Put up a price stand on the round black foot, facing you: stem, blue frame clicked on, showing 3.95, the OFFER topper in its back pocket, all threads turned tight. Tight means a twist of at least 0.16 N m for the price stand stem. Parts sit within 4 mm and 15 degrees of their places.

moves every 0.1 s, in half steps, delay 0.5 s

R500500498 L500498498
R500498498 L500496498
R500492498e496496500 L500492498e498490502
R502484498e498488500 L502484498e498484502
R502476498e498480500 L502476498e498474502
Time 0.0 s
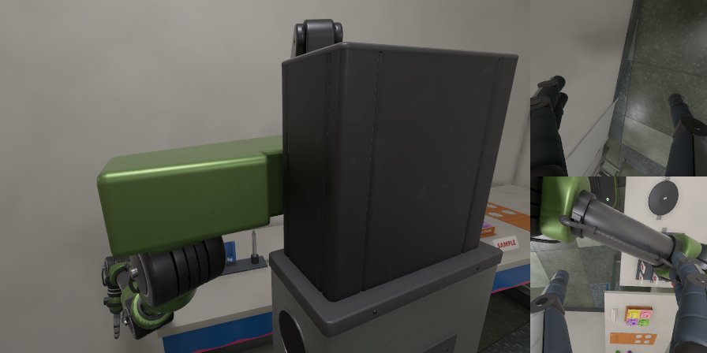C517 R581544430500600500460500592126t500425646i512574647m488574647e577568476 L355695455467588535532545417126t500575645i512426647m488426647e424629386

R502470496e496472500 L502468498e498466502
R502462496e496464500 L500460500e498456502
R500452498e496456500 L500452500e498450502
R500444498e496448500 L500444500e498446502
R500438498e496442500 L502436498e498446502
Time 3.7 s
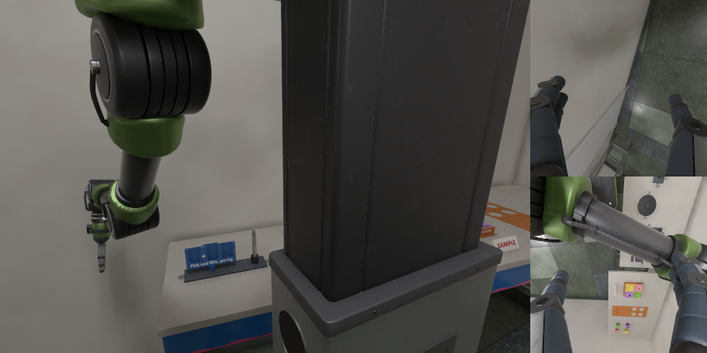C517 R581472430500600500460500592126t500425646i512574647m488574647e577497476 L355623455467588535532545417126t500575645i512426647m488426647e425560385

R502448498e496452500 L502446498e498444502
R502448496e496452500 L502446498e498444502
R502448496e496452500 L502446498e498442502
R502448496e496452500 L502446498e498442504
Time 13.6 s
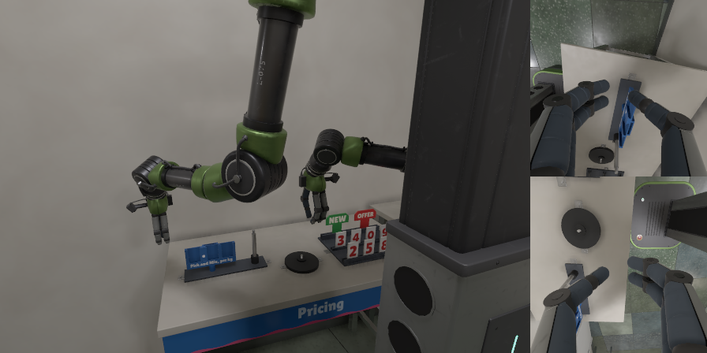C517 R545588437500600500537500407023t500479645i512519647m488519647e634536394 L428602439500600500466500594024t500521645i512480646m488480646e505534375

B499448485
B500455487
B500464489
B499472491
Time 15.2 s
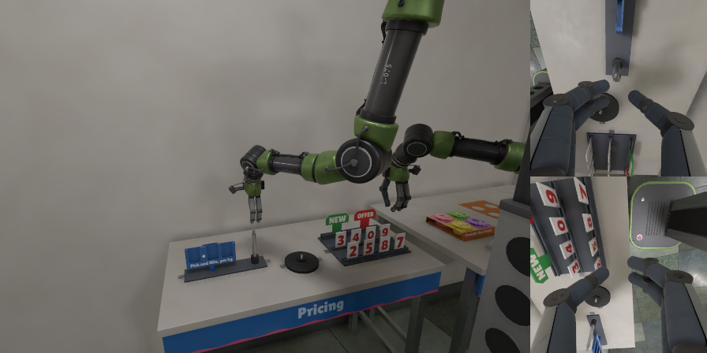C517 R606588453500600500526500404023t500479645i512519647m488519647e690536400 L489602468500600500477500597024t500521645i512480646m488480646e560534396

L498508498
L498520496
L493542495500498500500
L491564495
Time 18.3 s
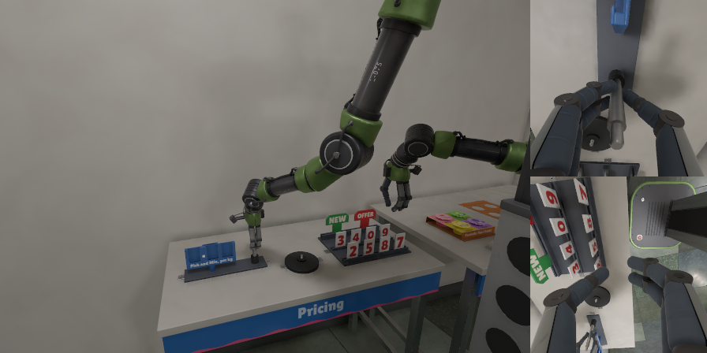C517 R607588453500600500526500404023t500479645i512519647m488519647e690536400 L488629468500600500475500597007t500513646i512488647m488488647e551531403

L542436498498500500500
L578446498
L612466497496500498500
L632484496496500498500
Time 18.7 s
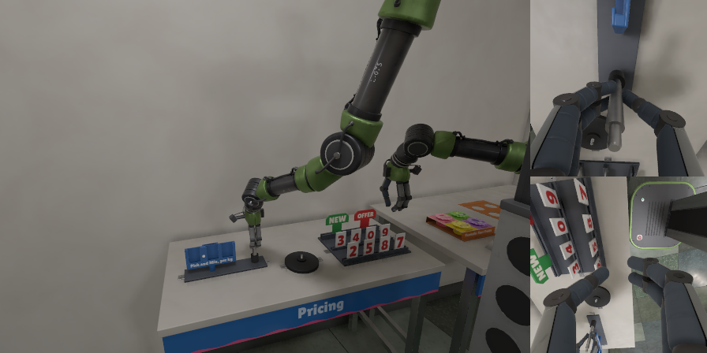C517 R607588453500600500526500404023t500479645i512519647m488519647e690536400 L488628468500600500475500597005t500511644i512490646m488489646e552532402

L644496497494500499500
L646502497
L635504498496500498500
L616508496
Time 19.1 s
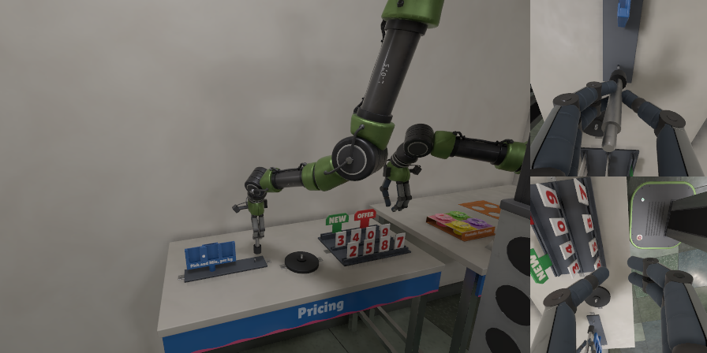C517 R607588453500600500526500404023t500479645i512519647m488519647e690536400 L493619468500600500475500597005t500511644i512489646m488489646e559534397

L582514498498500498500
L550520497
L524516500
hold
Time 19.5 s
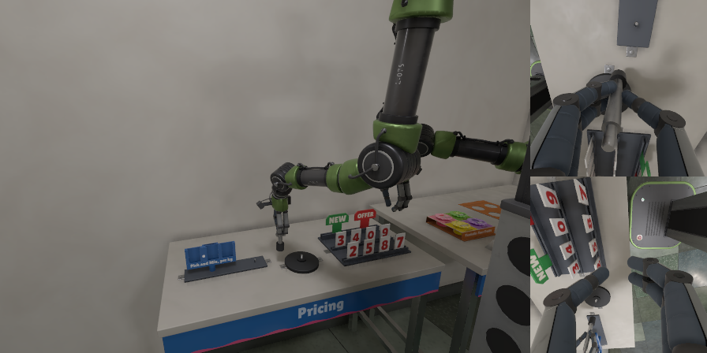C517 R607587453500600500526500404023t500479645i512519647m488519647e690536400 L516617468500600497475503597005t500511644i512489646m488489646e571536387

hold
L502498498
hold
hold
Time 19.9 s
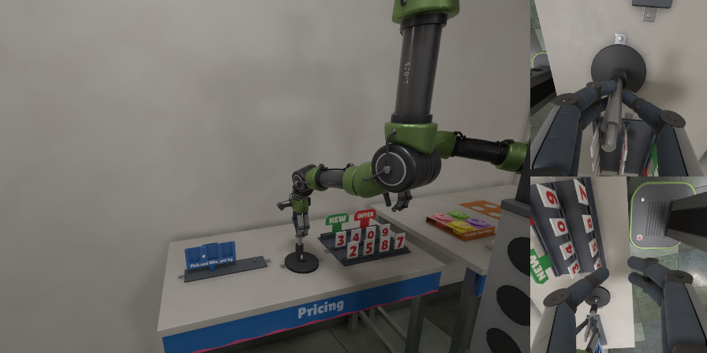C517 R607587453500600500526500404023t500479645i512519647m488519647e690536400 L532620467501600495475505597004t500511644i512489646m488489646e575536381

L502502498
L504508498t500490496m500510495
L504512498
L502514498
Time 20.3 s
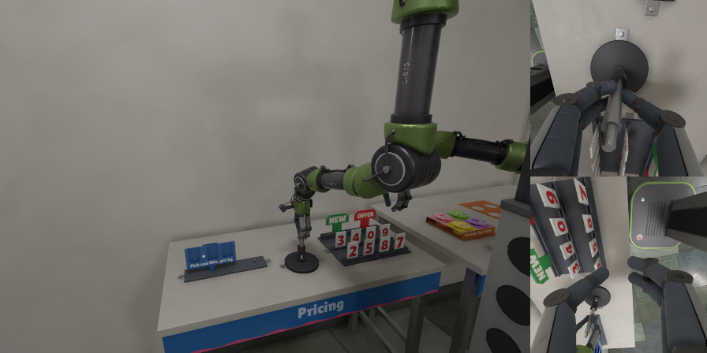C517 R607588453500600500526500404023t500479645i512519647m488519647e690536400 L533621467501600495475505597004t500511644i512489646m488489646e575536381

L502514498
L502514498
L502516498
L502518496
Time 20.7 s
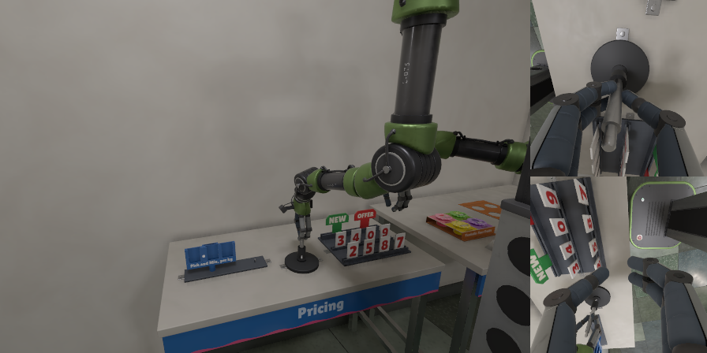C517 R607588453500600500526500404023t500479645i512519647m488519647e690536400 L533622467501600495475505597004t500511644i512489646m488489646e575536381

L504518496
L503518494
hold
Lt500490496m500509498
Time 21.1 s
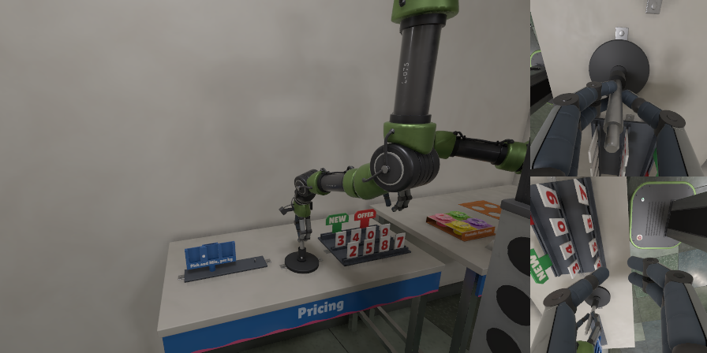C517 R607587453500600500526500404023t500479645i512519647m488519647e690535400 L533623467501600495475505597004t500511644i512490646m488489645e575536382

hold
hold
L501508494
L501502494
L501496494
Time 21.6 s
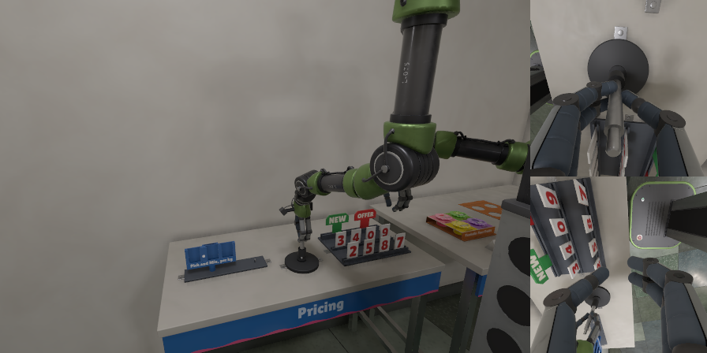C517 R607587453500600500526500404023t500479645i512519647m488519647e690535400 L533624468501600496475505597003t500510644i512490645m488489645e574536383

L501492494
L502492496
hold
hold
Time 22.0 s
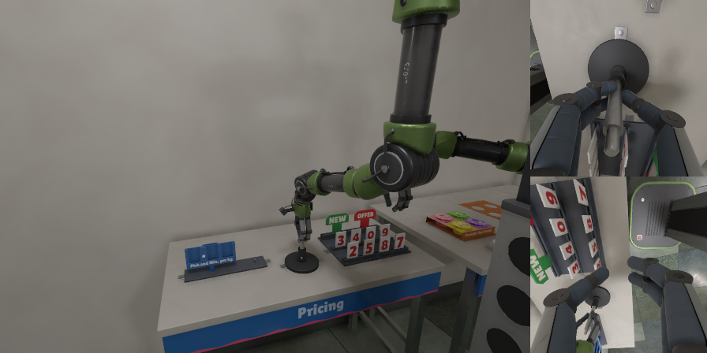C517 R607588453500600500526500404023t500479645i512519647m488519647e690536400 L533623468501600495475505597004t500510644i512490645m488489646e575536382

hold
hold
hold
L500500500
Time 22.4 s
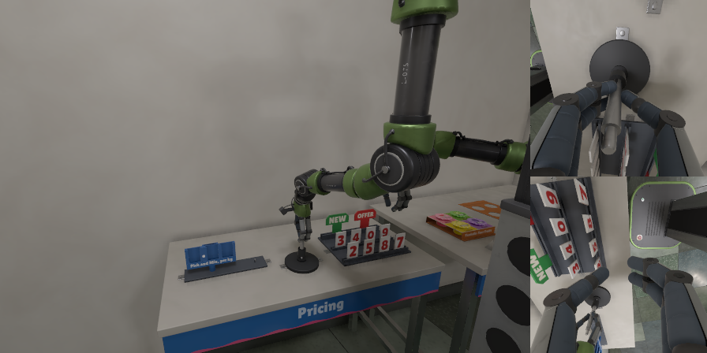C517 R607588453500600500526500404023t500479645i512519647m488519647e690536400 L533623467501600495475505597004t500510644i512489646m488489646e575536382

L500504502
L502508502
L502512500
L502516498
L502516498
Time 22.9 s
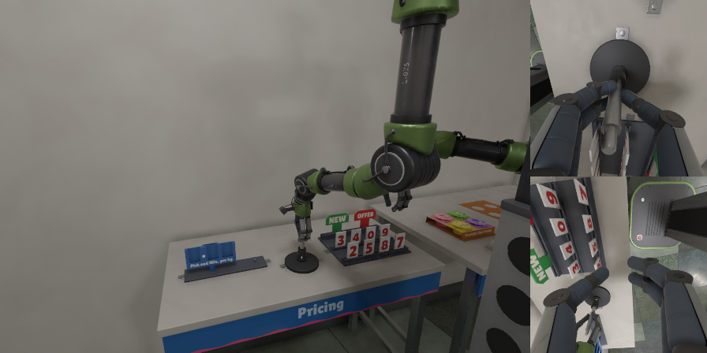C517 R607587453500600500526500404023t500479645i512519647m488519647e690536400 L533623467501600495475505597004t500510644i512489646m488489646e575536382

hold
hold
hold
hold
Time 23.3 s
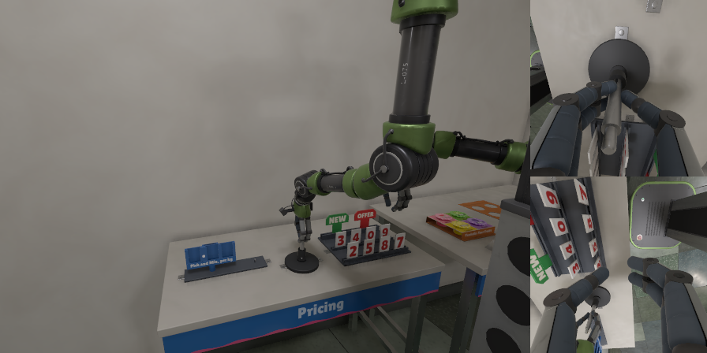C517 R607587453500600500526500404023t500479645i512519647m488519647e690536400 L533624468501600495475505597004t500510644i512489646m488489646e575536382

L504502500500514500500
L504502500500532500500
L506502497500564498500
L508502497500590498500
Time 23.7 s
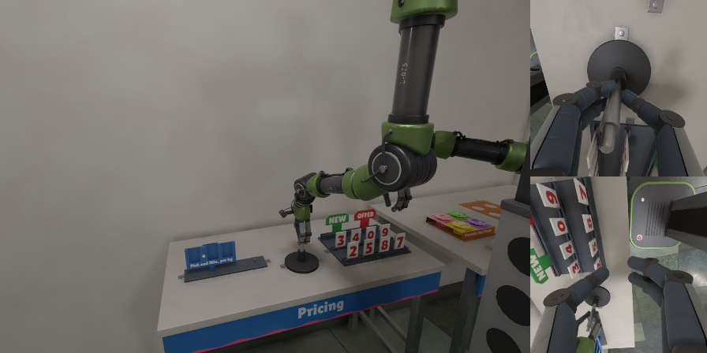C517 R607587453500600500526500404023t500479645i512519647m488519647e690536400 L533626467501600495475505597004t500510644i512489646m488489646e574536383

L508502495502614498500
L508502495504634498500
L505502493506646497500
L503502494506654495500
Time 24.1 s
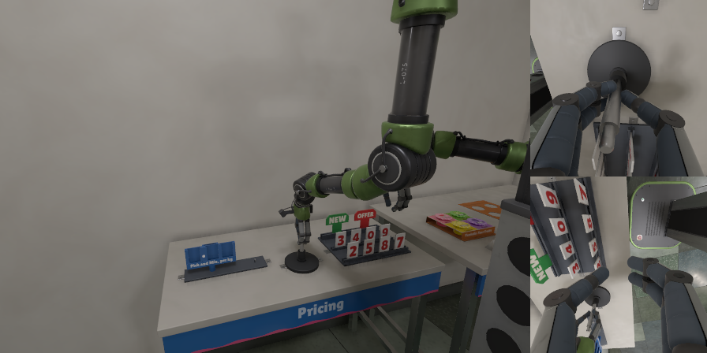C517 R607587453500600500526500404023t500479645i512519647m488519647e690536400 L533626467500600494490506599004t500510644i512489646m488489646e574536384

L501502494503656494500
L499502494501656492500
L499502494501656492500
L497500494499656492500
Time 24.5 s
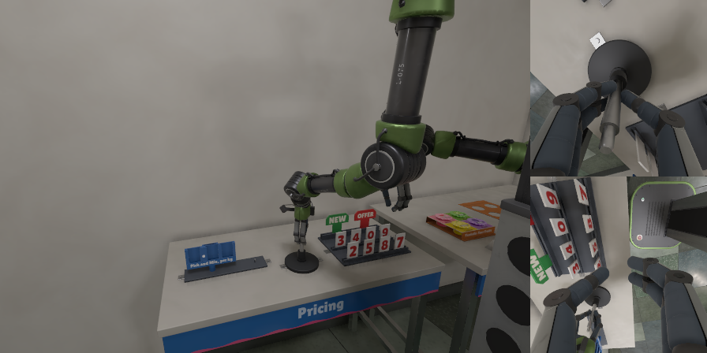C517 R607588453500600500526500404023t500479645i512519647m488519647e690536400 L533626467497600495547506588004t500510644i512489646m488489646e572536387

L498500496497656494500
L498500496498656496500
L498500496498658498500
L496500496498658498500
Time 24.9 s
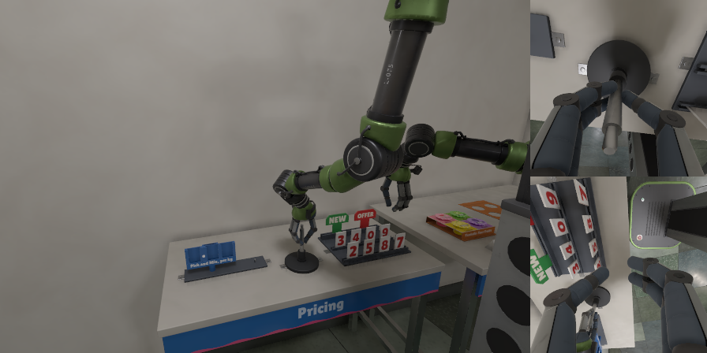C517 R607587453500600500526500404023t500479645i512519647m488519647e690536400 L534626466497600500600503509004t500511644i512490646m488490646e562534400

L496502498498656500500
L496502498498656500500
L496502500498656500500
L496502500498658502500
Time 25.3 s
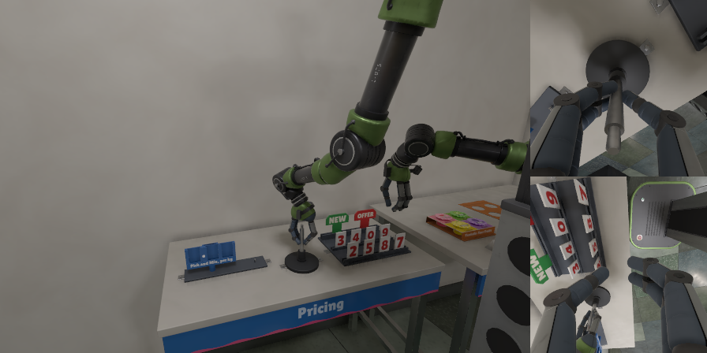C517 R607588453500600500526500404023t500479645i512519647m488519647e690536400 L533626466500600501570501429004t500511644i512490646m488490646e559531411

L496502502498658502500
L496502502500658502500
L498502502500658502500
L498502502500658502500
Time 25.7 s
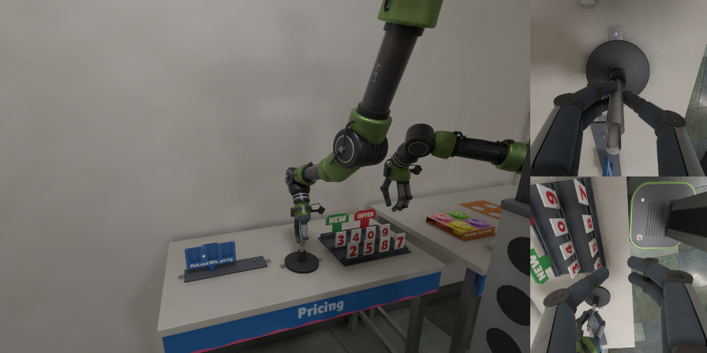C517 R607587453500600500526500404023t500479645i512519647m488519647e690536400 L533626465501600501489501401004t500511644i512490646m488490646e563531411

L500502504500658502500
L500502504500658502500
L502502502502650502500
L502502502504638502500
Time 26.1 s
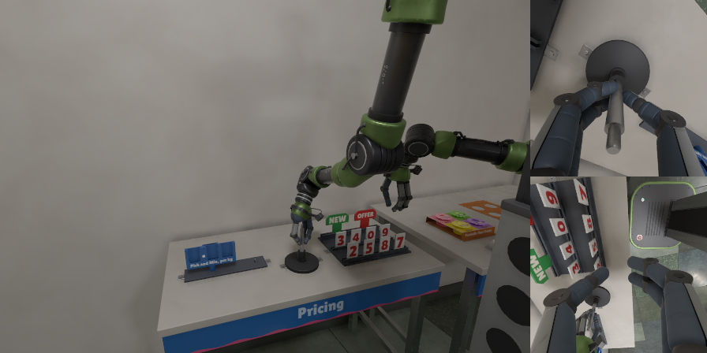C517 R607587453500600500526500404023t500479645i512519647m488519647e690536400 L532626466502600500416501446004t500511644i512490646m488490646e569534400

L502502502504614502500t500494498i500504499m500504499
L500502502504582504500t500499500i500501500m500501500
Lt500501500i500499500m500499500
L500502498502508502500t500503500i500498500m500498500
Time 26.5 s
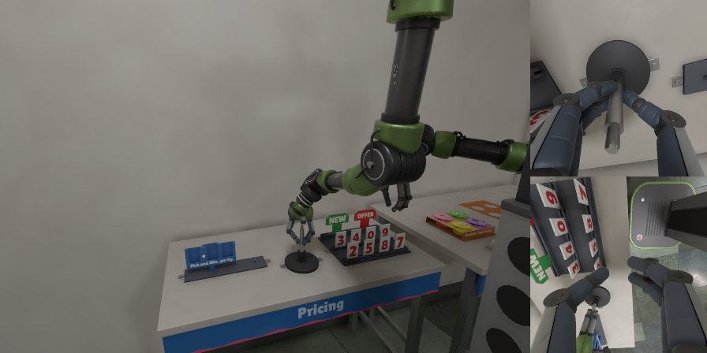C517 R607587453500600500526500404023t500479645i512519647m488519647e690536400 L532626466502600498405502530004t500511644i512490646m488490646e573536387

L502502498500470500500m500497500
L500502496500432500500i500499500m500498500
L500500498500406500500m500498500
L498498498500382502500
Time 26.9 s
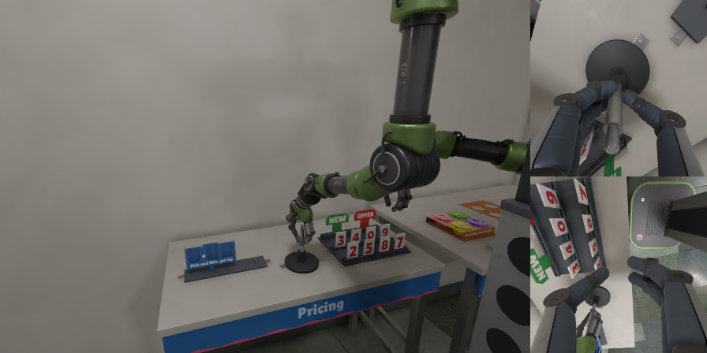C517 R607587453500600500526500404023t500479645i512519647m488519647e690536400 L532626467501600499431501573005t500512644i512489646m488490646e575536382

L498496498500364502500
L498496498500352504500
L500496498500348504500
L502498498498346502500t500499500
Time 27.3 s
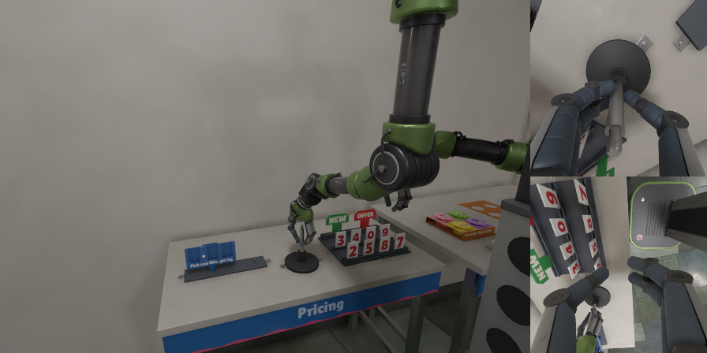C517 R607588453500600500526500404023t500479645i512519647m488519647e690536400 L533627466501600499415502553010t500515644i512487646m488487646e574536383

L502498496498344500500m500501500
L504496496498344500500
L504496496498344500500i500500499
L504496498498346498500
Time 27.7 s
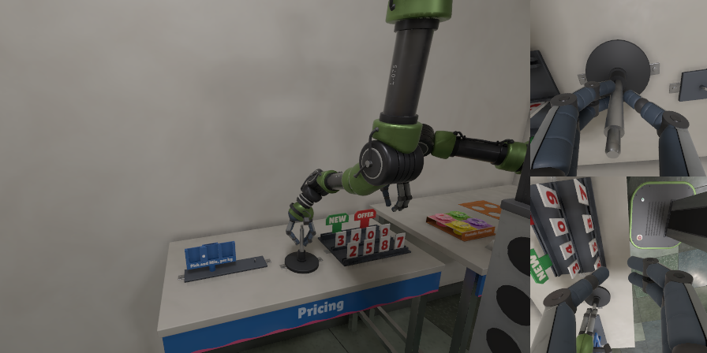C517 R607587453500600500526500404023t500479645i512519647m488519647e690536400 L532627466501600500401501486011t500515644i512487646m488486646e572536391

L504498498498346498500
L504498500500346498500
L506498499500344498500
L504496500500344498500
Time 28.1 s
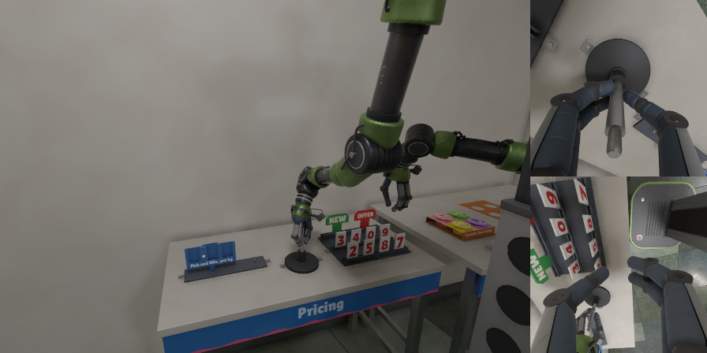C517 R607588453500600500526500404023t500479645i512519647m488519647e690536400 L532627466500600501448501415010t500514644i512487646m488487646e567533405

L504496502500344498500t500499499
L502498502500346498500
L502498502500346498500
L502498502500346498500
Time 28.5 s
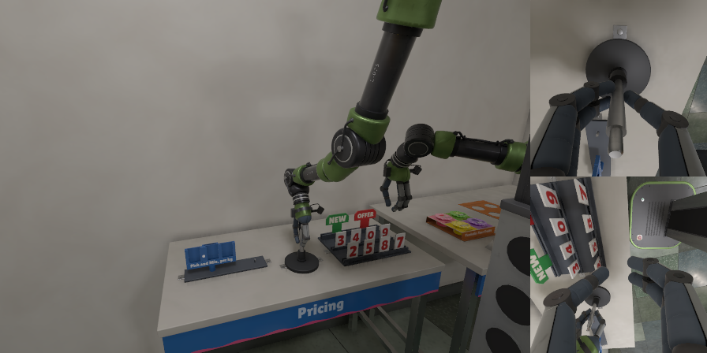C517 R607587453500600500526500404023t500479645i512519647m488519647e690536400 L533627466499600501533501405010t500514645i512487645m488487646e561531413

L502498502500344498500
L502498500502344500500
L502498500502344500500t500498500
L502498498502346500500
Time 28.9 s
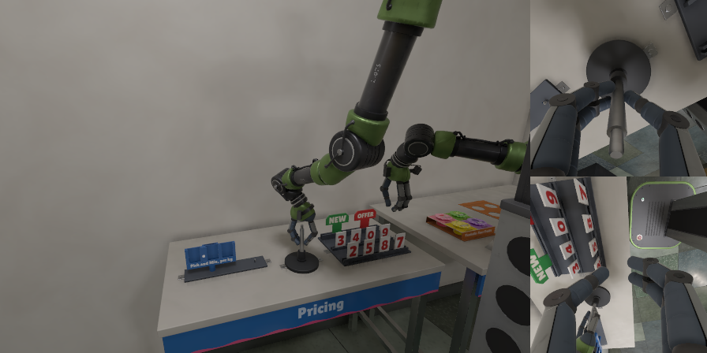C517 R607587453500600500526500404023t500479645i512519647m488519647e690536400 L533627466499600500597501476010t500515644i512487645m488487646e559532406

L500498498502346500500t500502501i500498501m500499500
L500498498502356500500t500503501i500502501
L500498500502370502500t500503501
L500498502502398502500i500503501
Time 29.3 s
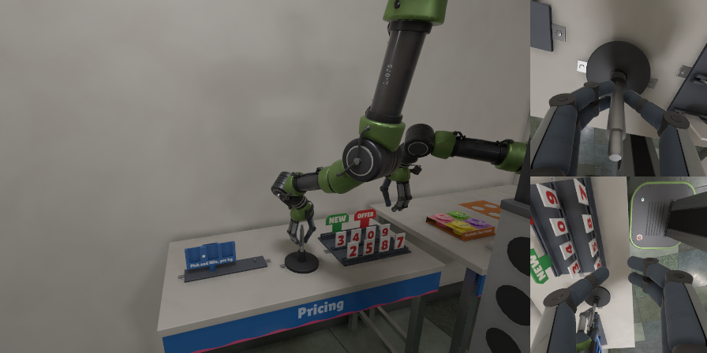C517 R607588453500600500526500404023t500479645i512519647m488519647e690536400 L533627467500600499586501551010t500515644i512487645m488486646e564535397

L500496504504428502500i500504500
L500496502504458502500t500501500i500504500
L502498500502478502500t500499500i500501500
Lt500494498i500504498m500504499
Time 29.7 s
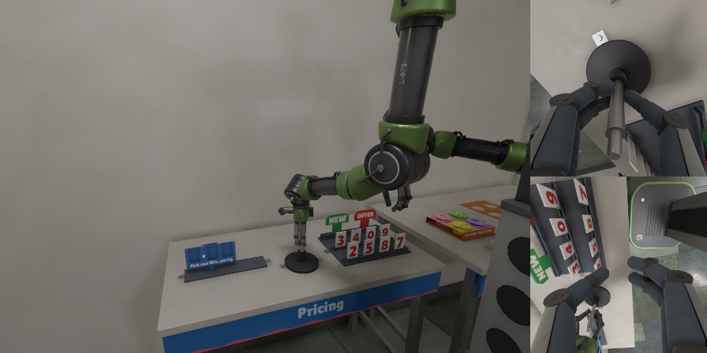C517 R607587453500600500526500404023t500479645i512519647m488519647e690536400 L533627466501600498517502598012t500516645i512487646m488486646e573536386

Lt500490496i500507496m500508497
L502498500500500500500t500488495i500510495m500510496
hold
L502498500500506500500m500508497
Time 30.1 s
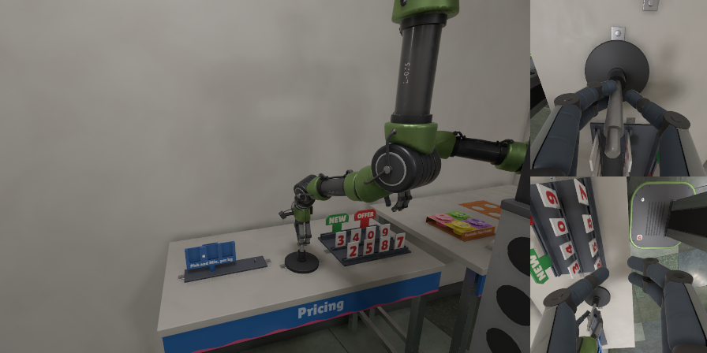C517 R607588453500600500526500404023t500479645i512519647m488519647e690536400 L532626467500600500476500597013t500517645i512489647m488485647e575536381

L502498500500518500500
L502498500500538500500i500509497
L504498498500566500500t500493497i500508497
L504498500500592500500t500496499i500506498m500505499
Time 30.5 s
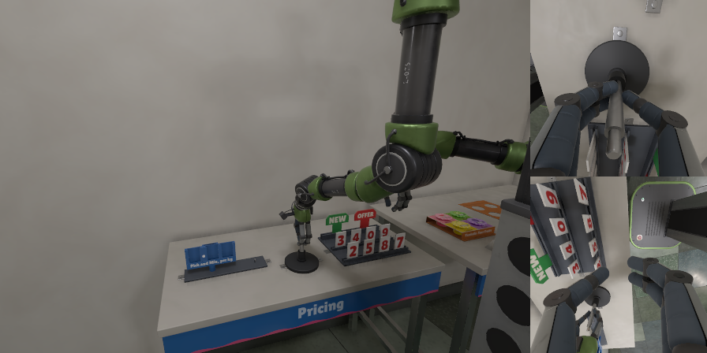C517 R607588453500600500526500404023t500479645i512519647m488519647e690536400 L532627467500600500475500597005t500512643i512491646m488488646e575536381

L504498500500614500500i500505498
L504498500502632498500m500504499
L504498498502646498500
L504498498502652498500
